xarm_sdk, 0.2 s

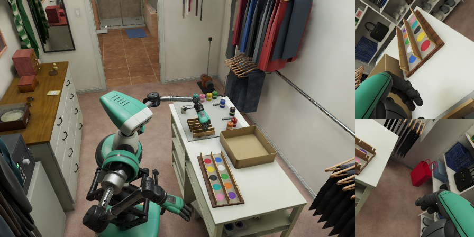R 377 -491 285, 0 0 -100, 100 0 0, 96, tips 15 -12 123, 21 106 124, 4 106 125, -13 107 122, -28 104 102. L 570 335 99, 24 1 -97, -29 96 -6, 16, tips 15 -31 124, 24 -62 125, 6 -63 125, -10 -40 66, -22 -39 60. Base. Camera 401 -1135 1293, -2 80 -60, 100 2 0
right.set_servo_cartesian([377.3, -490.8, 284.6, -180.0, 0.0, 90.0])
right.set_gripper_position(850)
right.move_thumb(14.9, -12.0, 123.1)
right.move_index(21.1, 105.6, 124.2)
right.move_middle(3.9, 106.3, 125.3)
right.move_ring(-12.6, 106.7, 121.6)
right.move_little(-28.2, 104.4, 102.2)
left.set_servo_cartesian([569.8, 334.8, 98.8, -176.6, 13.6, -162.5])
left.set_gripper_position(146)
left.move_thumb(15.0, -31.0, 124.4)
left.move_index(23.9, -62.0, 125.4)
left.move_middle(5.7, -62.8, 125.3)
left.move_ring(-10.0, -39.9, 65.6)
left.move_little(-21.5, -38.8, 59.6)
base.move(0.0, 0.0, 0.0)

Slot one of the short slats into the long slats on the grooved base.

right.set_servo_cartesian([377.6, -491.0, 284.4, -180.0, 0.0, 90.0])
left.set_servo_cartesian([564.7, 348.5, 85.4, -176.9, 14.1, -165.1])
left.move_thumb(15.0, -30.8, 124.1)
left.move_index(23.2, -61.9, 125.4)
left.move_middle(6.0, -62.2, 125.8)
left.move_ring(-10.0, -39.9, 65.7)
left.move_little(-20.9, -38.8, 58.9)
base.move(0.0, 0.2, 0.0)
